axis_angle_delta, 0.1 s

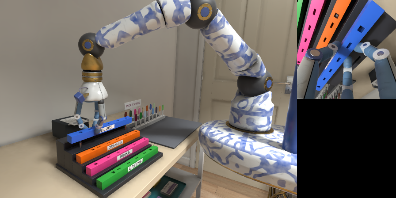R 477 390 129, 5 -2 -100, 100 -3 5, 25, tips 0 -20 151, 17 13 149, -16 13 149. Base. Camera 28 758 325, 53 -83 -18, -84 -55 3

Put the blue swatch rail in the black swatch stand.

position: 0.0 0.0 0.1; rotation: -0.24 0.97 0.00 0.5; gripper: 1.0; thumb: 0.0 1.5 -0.6; index: -0.3 -1.0 -0.2; middle: 0.3 -1.0 -0.2
base: 0.0 0.0 0.0
